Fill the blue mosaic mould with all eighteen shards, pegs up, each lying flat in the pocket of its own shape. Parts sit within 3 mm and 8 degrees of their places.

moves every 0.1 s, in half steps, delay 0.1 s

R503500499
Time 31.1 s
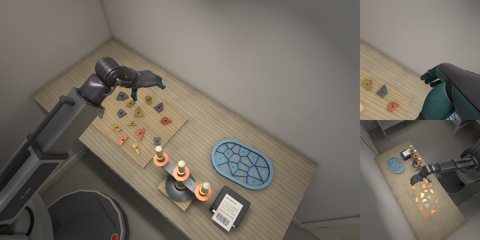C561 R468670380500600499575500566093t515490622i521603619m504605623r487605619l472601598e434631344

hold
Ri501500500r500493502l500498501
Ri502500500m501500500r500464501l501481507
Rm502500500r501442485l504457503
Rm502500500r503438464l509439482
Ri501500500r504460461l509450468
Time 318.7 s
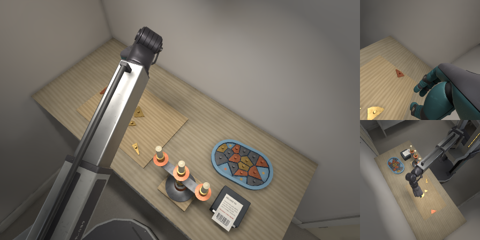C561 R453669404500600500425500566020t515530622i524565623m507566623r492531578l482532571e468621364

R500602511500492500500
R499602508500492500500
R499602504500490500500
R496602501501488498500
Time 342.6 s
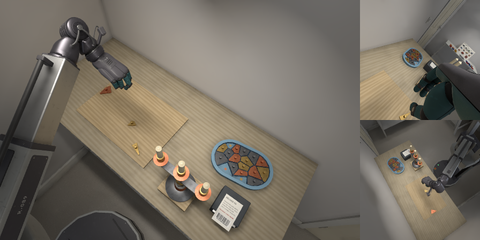C561 R447658380500600500588500453020t515530622i524565623m506565623r492532579l482532571e415615367

B497508500
hold
hold
hold
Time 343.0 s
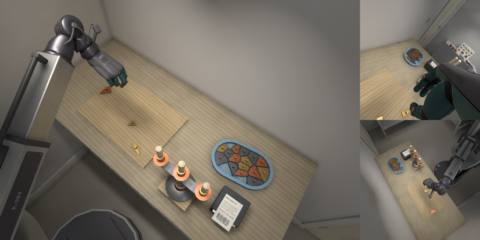C561 R443659383500600500588500453020t515530622i524565623m506565623r492532579l482532571e411615369

R504512501500502500500
R502530505499506502500
R502554505499510502500
R504574506500514500500
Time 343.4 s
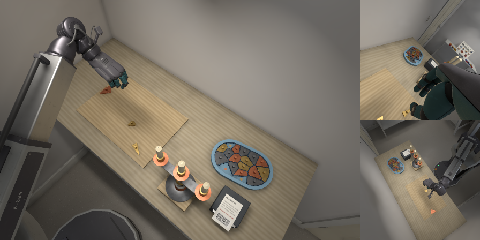C561 R443661383500600500588500452020t515530622i524565623m506565623r492532579l482532571e412618370

R502588505500518500500
R501596504500520500500
R500596500500518500500
R499596497500518500500
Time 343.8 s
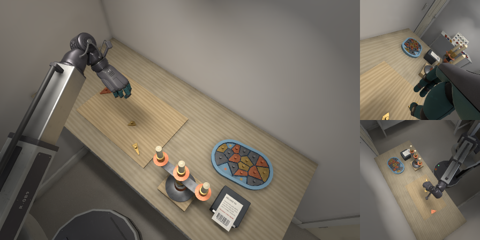C561 R443678384500600500582500442020t515530622i524565623m506565623r492532579l482532571e413634374

R498596495501518503500
R496594492501518503500
R495594490500518500500
R493594489500518500500
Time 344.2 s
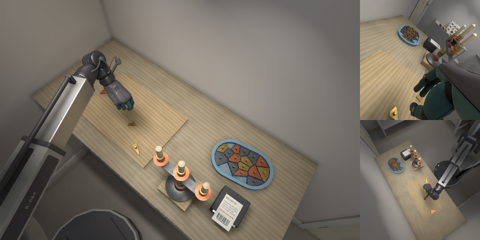C561 R443700383500600500573500431020t515530622i524565623m506565623r492532579l482532571e414653376

R495590490500514500500
R496582492499510502500
R498556495499506502500
R501532498
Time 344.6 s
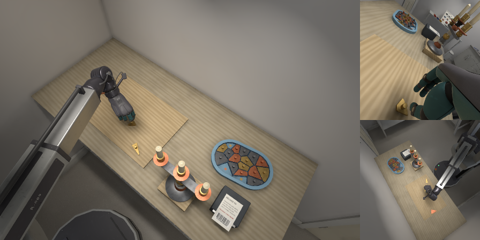C561 R441722381500600500563500422020t515530622i524565623m506565623r492532579l482532571e414670376

R501514498
R501506498
R503502499
hold
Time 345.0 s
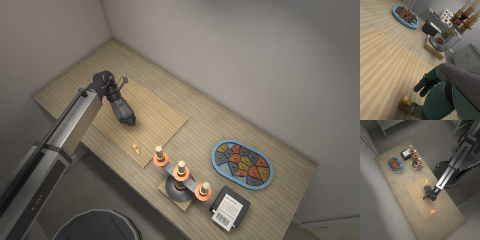C561 R440727381500600500562500422020t515530622i524565623m506565623r492532579l482532571e414674376

hold
hold
R502510501
R504522501503500499500
R504530501
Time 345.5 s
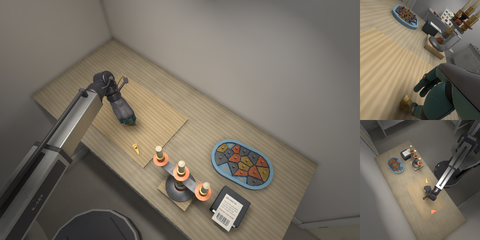C561 R441728381500600500562500422020t515530622i524565623m506565623r492532579l482532571e414675376

R502532501
R502526501
R502518501
R502510501
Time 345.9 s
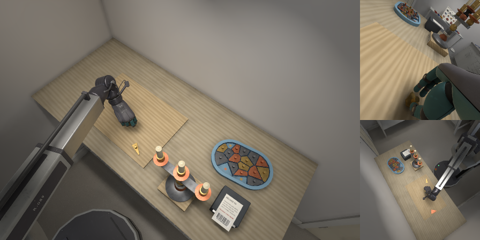C561 R441735381500600501562500422020t515530622i524565623m506565623r492532579l482532571e414681376

hold
hold
R503498499t500502500i500501500m501499500
Rt500505500i500498500m501496500
Rt500505500
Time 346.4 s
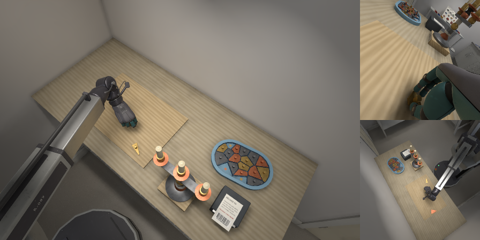C561 R441736381500600501562500422020t515530622i524565623m506565623r492532579l482532571e414682376

Rt500505500m500495500
Rt500504500i500498500m500495500
Rt500504500i500498500m500495500
Rt500499500i500498500m499500500
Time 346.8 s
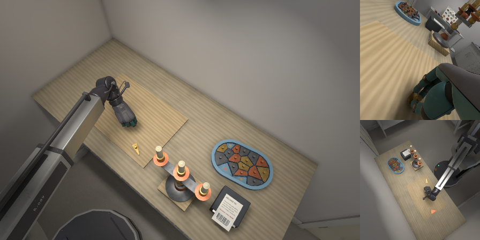C561 R441736381500600501562500422011t515535622i524563623m507560623r492532579l482532571e414682376

Ri500497500
Rm500501499
Ri500498500
Ri500496499
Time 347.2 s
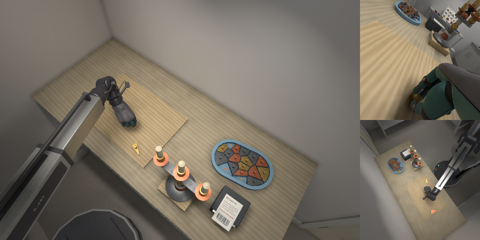C561 R441736381500600501562500422010t515535622i524561623m506560623r492532579l482532571e414682376

Ri500495499
Ri500495499
Ri500496499
Rt500503499i499499500m500499500
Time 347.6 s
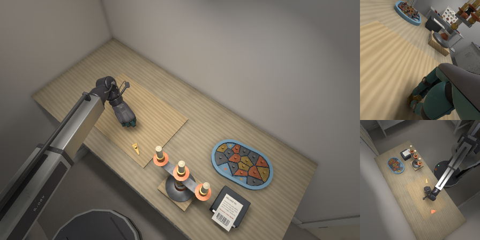C561 R441736381500600501562500422009t515534622i524556621m507560623r492532579l482532571e414682376

Rt500506499i499499500m500498500r500499497l500500498
Rr500499496l501499497
Rl501499497
Ri500498500m499497499r500499496l501499497
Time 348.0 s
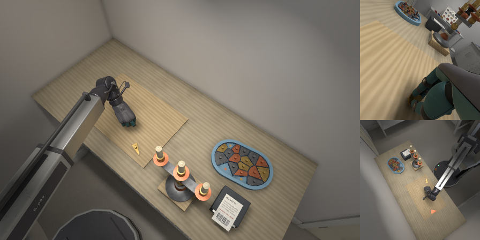C561 R441736381500600501562500422006t515536622i523554621m507560623r492531577l482532569e414682376

Rr500499496
Rr500499496
R503498499
R503484499497500501500
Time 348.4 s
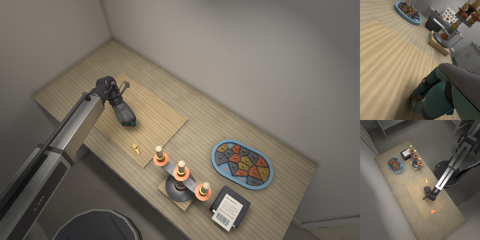C561 R441736381500600501562500422005t515537622i524554621m506560623r492530573l483531566e414682376

R504466501
R511442506500494500500
R520424509500486500500
R532428518500476500500
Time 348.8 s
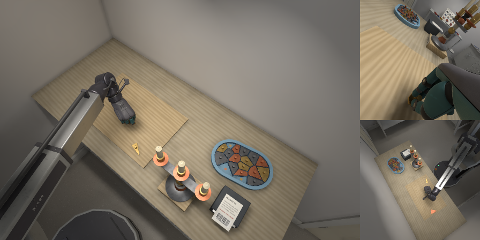C561 R441731382500600500563500422005t515537622i524553621m506560623r492530573l482531565e415675377

R539444527500468500500
R543452530500464500500
R541450529500462500500
R536452530501462498500
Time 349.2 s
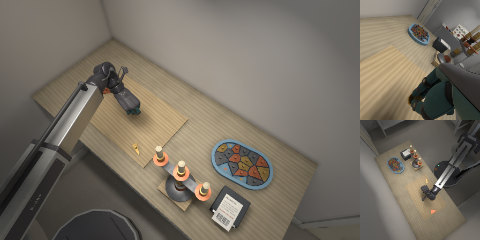C561 R449715387499600499580500439005t515537622i524553621m506560623r492530573l482531565e418663377

R536452532501464498500
R534454531500464500500
R530454530503464499500
R528454529503462499500
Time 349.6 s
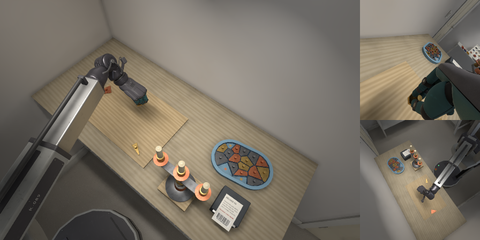C561 R456705394499600499592500461005t515537622i524553621m506560623r492530573l482531565e422654378

R524452528502462501500
R522454529500464500500
R520454528501464498500
R517454525503464499500
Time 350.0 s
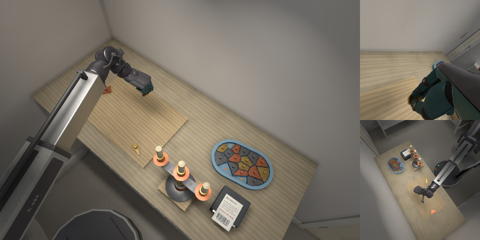C561 R462694401499600499600500492005t515537622i524553621m506560623r492530573l482531565e426645377

R513454524502464501500
R510454525502464501500
R508454524502464501500
R506454519500464500500
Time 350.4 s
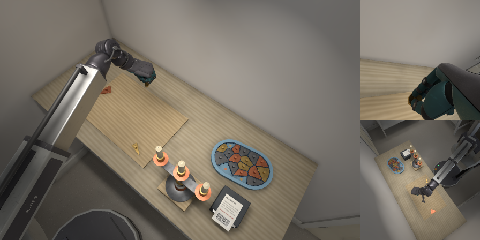C561 R464684407500600499598500520005t515537622i524553621m506560623r492530573l482531565e430636375

R504454518500464500500
R500454517502464501500
R497454514502464501500
R496452511502464501500t499504498l501500500
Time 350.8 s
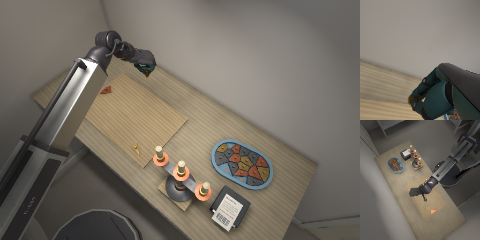C561 R465673412500600499589501546005t515537622i524553621m506560623r492530573l482531565e433628373

R494454511502464501500
R493456508502466501500
R494460504500468500500
R495470502500476500500
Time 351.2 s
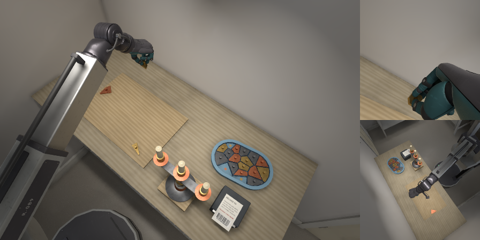C561 R463663414500600499573500569004t515537622i524553621m506560623r492530572l483531565e436619370

R496480501502484501500
R498492499
hold
hold
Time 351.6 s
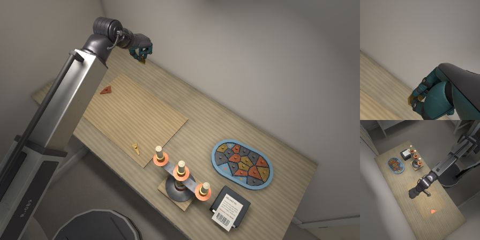C561 R461659415500600500563500578004t515537622i524553621m506560623r492530572l483531565e437615369

hold
hold
B501497500
B504490500
R505498498 B507482500
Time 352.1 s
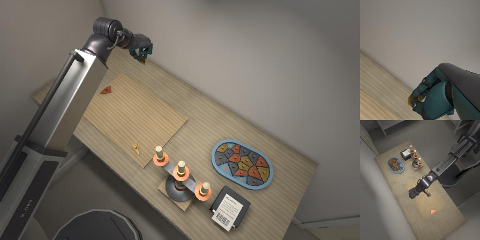C561 R462659415500600500563500578004t515537622i524553621m506560623r492530572l483531565e438615369

B509475500
B511468501
B514462501
B516456501
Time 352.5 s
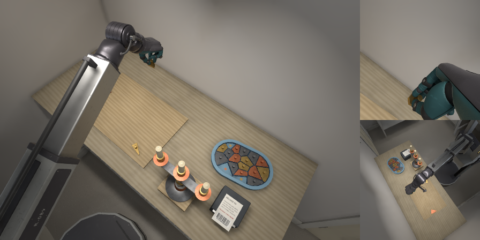C561 R473658408500600500563500578004t515537622i524553621m506560623r492530572l483531565e448615363

B518451501
B519447500
B521442500
B522439501
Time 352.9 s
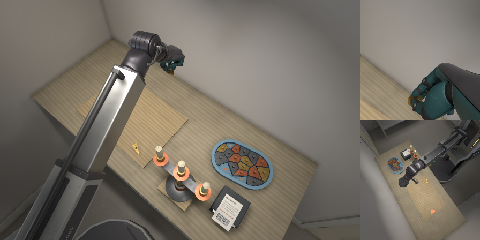C561 R494658398500600500563500578004t515537622i524553621m506560623r492530572l483531565e467615353

B523436501
B524435501
B524434501
B524434501
